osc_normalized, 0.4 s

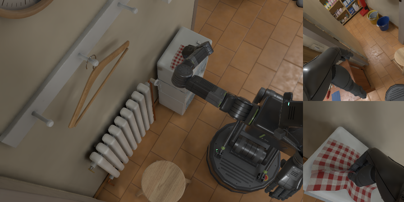R -215 -647 755, 0 0 -100, -2 -100 0, 0, tips 15 37 124, 20 49 125, 3 46 125, -13 47 122, -28 49 109. L 358 -27 1393, -9 0 -100, -100 0 9, 96, tips 15 12 123, 21 -106 124, 4 -106 125, -13 -107 122, -28 -104 102. Camera 661 -285 2447, -28 -22 -93, -52 85 -5

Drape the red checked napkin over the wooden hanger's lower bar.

[0.002, 0.011, 0.163, 0.000, 0.000, 0.000, 1.00, 0.000, 0.000, 0.000, 0.000, 0.000, 0.000, 0.000, 0.000, 0.000, 0.000, 0.000, 0.000, 0.000, 0.000, 0.000, -0.001, -0.002, 0.000, 0.000, 0.000, 0.000, -1.00, 0.000, 0.000, 0.000, 0.000, 0.000, 0.000, 0.000, 0.000, 0.000, 0.000, 0.000, 0.000, 0.000, 0.000, 0.000]
